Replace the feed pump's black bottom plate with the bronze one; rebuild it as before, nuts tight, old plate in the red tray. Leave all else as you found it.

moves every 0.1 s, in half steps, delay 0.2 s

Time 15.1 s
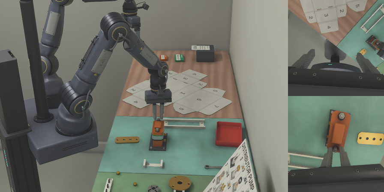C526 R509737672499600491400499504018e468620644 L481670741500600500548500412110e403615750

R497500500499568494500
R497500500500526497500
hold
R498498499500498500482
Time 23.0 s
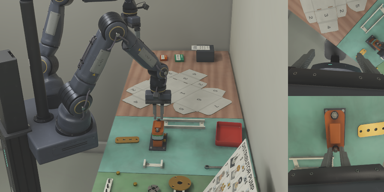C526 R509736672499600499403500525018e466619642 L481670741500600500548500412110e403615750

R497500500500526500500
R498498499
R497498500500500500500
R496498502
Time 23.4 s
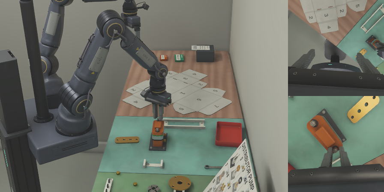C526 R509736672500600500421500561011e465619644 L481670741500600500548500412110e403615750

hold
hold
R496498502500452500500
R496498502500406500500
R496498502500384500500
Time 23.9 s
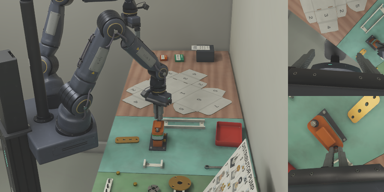C526 R509736672500600500419500559011e465619644 L481670741500600500548500412110e403615750

R496496502500386500500
R496496502500384500500e514508470
R496496502500384500500
R496496502500384500500
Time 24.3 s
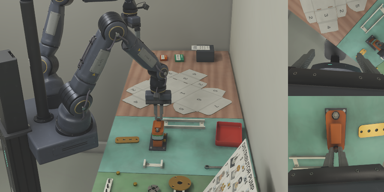C526 R510736672500600500402500481011e468620638 L481670741500600500548500412110e403615750

R493496502500384500500
R493496502500384500500
R493496502499386502500
R493496502499382502500
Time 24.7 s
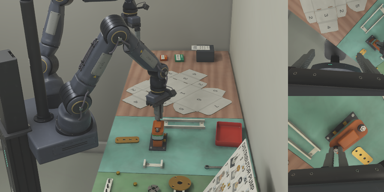C526 R510736672500600500448500415011e469621634 L481670741500600500548500412110e403614750

R494496501500384500500
R494496501499382502500
R494496501499382502500
R494494501499384502500e510514475
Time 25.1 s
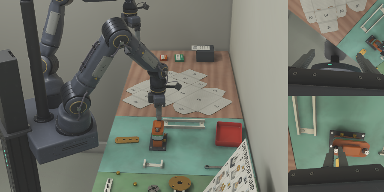C526 R510736672501600500529500404011e471623630 L481670741500600500548500412110e403614750

R494494501499386502500
R494494501500384500500
R494494501500386500500
R496494499499382502500
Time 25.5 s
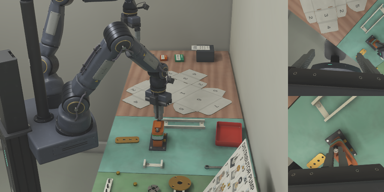C526 R510736672500600500590500457011e473626625 L481670741500600500548500412110e403615750

R496494499500382500500
R496494499500384500500
R496494499498382499500
R496494499498384499500
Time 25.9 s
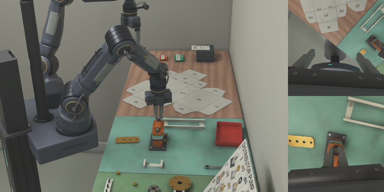C526 R509736672500600501592500539011e474628621 L481670741500600500548500412110e403615750

R496494499500386500500e512518476
R497492500500386500500
R497492500500384500500
R497492500500386500500
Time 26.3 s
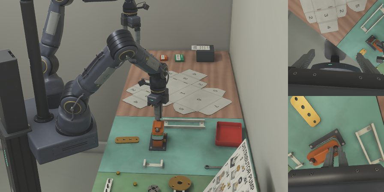C526 R509736672500600500533500595011e477631617 L481670741500600500548500412110e403614750

R497492500500384500500
R497492500500388500500
R496492502500392500500e510524478
R496492502500434500500
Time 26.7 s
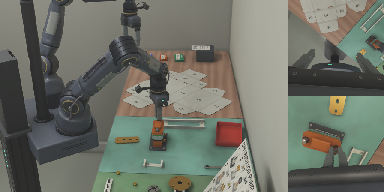C526 R509736672500600500451500587011e479635613 L481670741500600500548500412110e403614750

R496492502500476500500
hold
hold
R496492502500500500510
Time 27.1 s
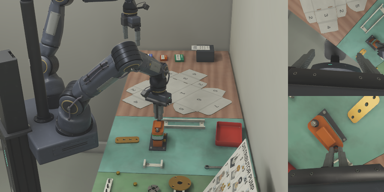C526 R509736672500600500420500561011e480637611 L481670740500600500548500412110e403615750

R496492502500500500507
hold
hold
hold
hold
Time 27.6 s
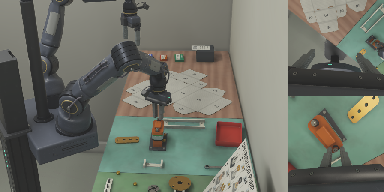C526 R509735672500600500420500560018e479637611 L481670741500600500548500412110e403615750

R497500500500526500500
R497500500500570500500
R497498500500602500500
R497498500500612500500
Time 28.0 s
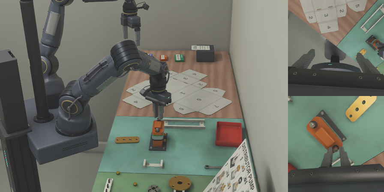C526 R509735672499600500436500577018e479636612 L481670741500600500548500412110e403615750

R497498500500614500500
R497498500500614500500
R497498500498616499500
R498500499498616499500e496488517
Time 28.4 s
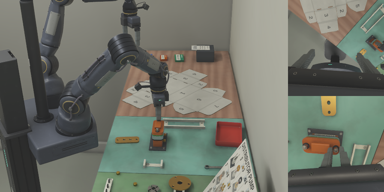C526 R509735672499600501513500599018e476631617 L481670741500600500548500412110e403615750

R497500500500614500500
R497500500500614500500
R499498502500614500500
R500498500500614500500
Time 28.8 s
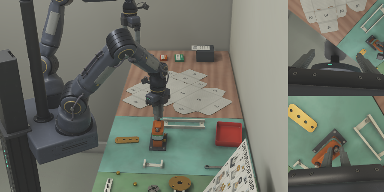C526 R509736672500600500583500555018e475628621 L481670741500600500548500412110e403614750

R497498500500614500500
R497498500500612500500
R497498500498614499500
R497498500498612499500
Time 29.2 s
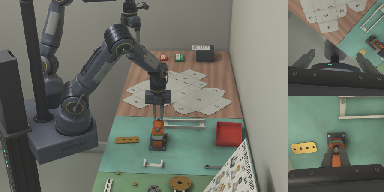C526 R509736672500600500597500475018e473625625 L481670741500600500548500412110e403614750

R497498500500612500500e497494513
R497498500500614500500
R498500499500614500500
R499500502500614500500
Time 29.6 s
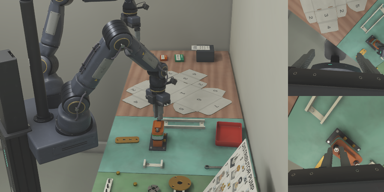C526 R509736672500600500547500412018e471623629 L481670741500600500548500412110e403614750

R497498500500612500500
R497498500500612500500
R497500500500616500500
R497500500500616500500
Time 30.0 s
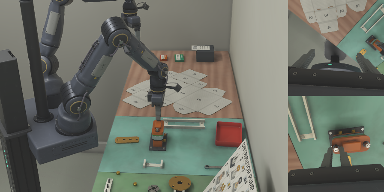C526 R509736672500600500466500406018e470622633 L481670741500600500548500412110e403614750

R497498500500614500500
R497498500498614499500e493496518
R497500500498614499500
R498500499500612500500
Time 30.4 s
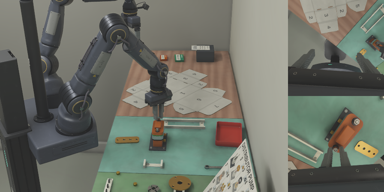C526 R509736672499600500407499463018e468620638 L481670741500600500548500412110e403615750

R497498500501614498500
R497498500500614500500
R497498500500590500500
R500498500500544500500
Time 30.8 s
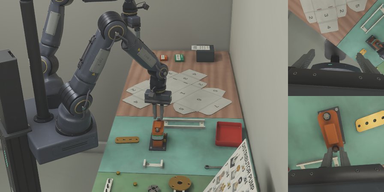C526 R509736672499600500410499544018e466619642 L481670741500600500548500412110e403615750

hold
R498500499498500499500
R497500500498500499482
hold
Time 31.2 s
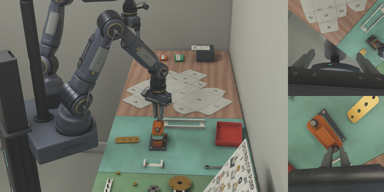C526 R509736672500600500421500561018e465619644 L481670741500600500548500412110e403615750

hold
hold
R498498499
hold
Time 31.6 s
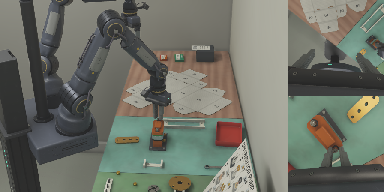C526 R509736672500600500421500561011e465619644 L481670741500600500548500412110e403615750

hold
hold
R496498502502454501500
R494498501502406501500
R494498501502386501500
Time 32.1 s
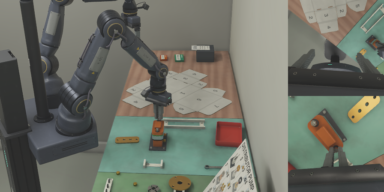C526 R509736672500600500414500551011e466619643 L481670741500600500548500412110e403615750

R494498501502384501500
R494496501500384500500e511508470
R494496501500384500500
R494496501500384503500
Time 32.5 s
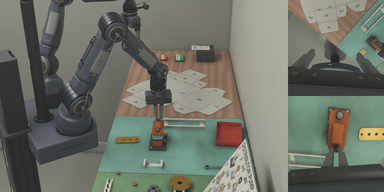C526 R510736672500600500404500471011e467620638 L481670741500600500548500412110e403615750

R494496501499384502500
R494496501500386500500
R494496501499384502500
R494496501499384502500
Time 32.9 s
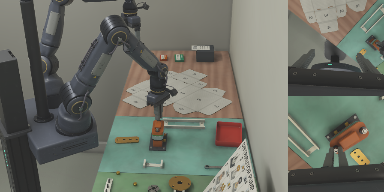C526 R510736672501600500457500410011e469621634 L481670741500600500548500412110e403614750

R494496501499386502500
R494496501499386502500
R494496501499384502500
R494496501499382502500e512514476
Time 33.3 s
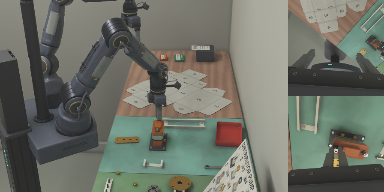C526 R510736672501600500538500408011e471623630 L481670741500600500548500412110e403614750

R494494501499384502500
R494494501499384502500
R494494501500384500500
R494494501500386500500
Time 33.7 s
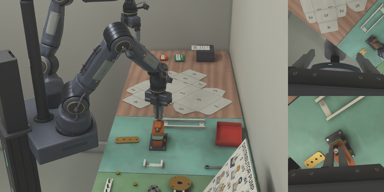C526 R510736672500600500595500468011e473626625 L481670741500600500548500412110e403615750

R494494501498386499500
R494494501500384500500
R494494501500384500500e512516476
R494494501500386500500
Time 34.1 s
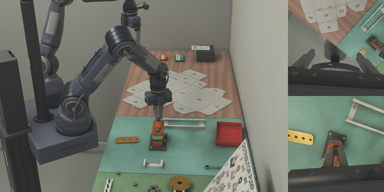C526 R509736672500600500587500549011e474628621 L481670741500600500548500412110e403615750

R494494501500384500500
R494494501500386500500
R494494501500384500500
R496492502500386500500
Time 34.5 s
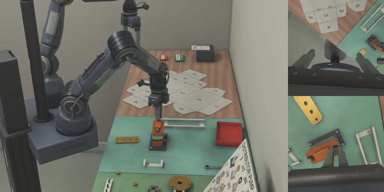C526 R509736672500600500522500598011e477631617 L481670741500600500548500412110e403614750

R496492502500386500500e512522476
R496492502500384500500e511524473
R496492502500392500500
R496492502500432500500
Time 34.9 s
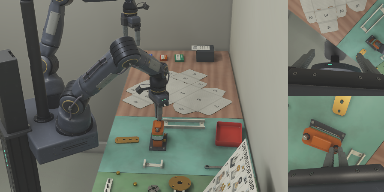C526 R509736672500600500442500582011e479636612 L481670740500600500548500412110e403614750

hold
hold
hold
R496492502500498500510
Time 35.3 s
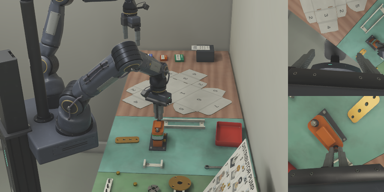C526 R509736672500600500421500561011e480637611 L481670741500600500548500412110e403614750

R496492502500498500507
hold
hold
R498500499500526500500
R498500499500570500500
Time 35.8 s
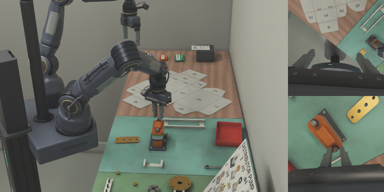C526 R509735672500600500420500560018e479637611 L480670741500600500548500412110e403614750

R497498500500602500500
R497498500500612500500
R497498500500614500500
R499498502500614500500
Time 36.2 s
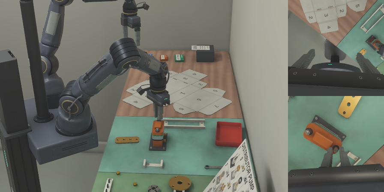C526 R509735672500600500463500593018e478633615 L481670741500600500548500412110e403615750

R499498502500612500500e495488516
R497498500498614499500
R496500499498612499500
R497500500500614500500
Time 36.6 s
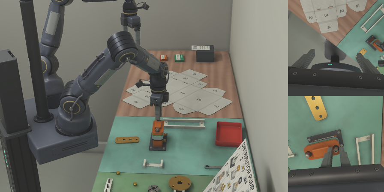C526 R509735672500600500544500590018e476630619 L481670741500600500548500412110e403615750

R499498502500616500500
R498498499500614500500
R497498500500612500500
R497498500500614500500
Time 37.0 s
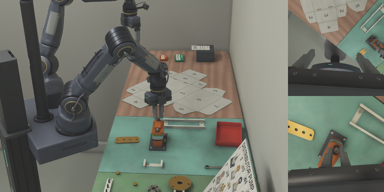C526 R509735672500600500596500527018e473627623 L481670741500600500548500412110e403615750

R499498502498614499500e496494515
R497500500498614499500
R498500499500612500500
R497498500500612500500
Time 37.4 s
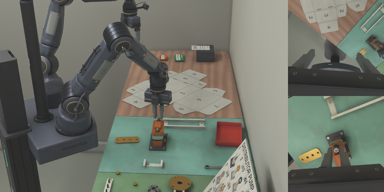C526 R509736672500600500584500446018e472625627 L481670741500600500548500412110e403615750

R497498500500614500500
R497498500500614500500
R497498500500614500500
R497500500500616500500
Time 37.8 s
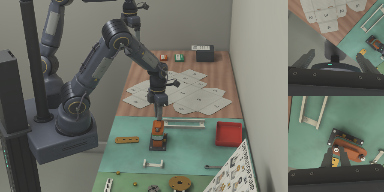C526 R509736672500600500518500402018e470623631 L481670741500600500548500412110e403615750

R497500500500614500500
R497500500500616500500
R497498500498614499500
R497498500498614499500e496494517
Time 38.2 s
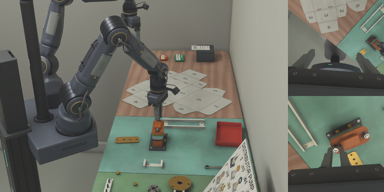C526 R509736672499600500438500421018e468621635 L481670741500600500548500412110e403615750

R497500500500614500500
R498500499501614498500
R500498500500612500500
R497498500500612500500
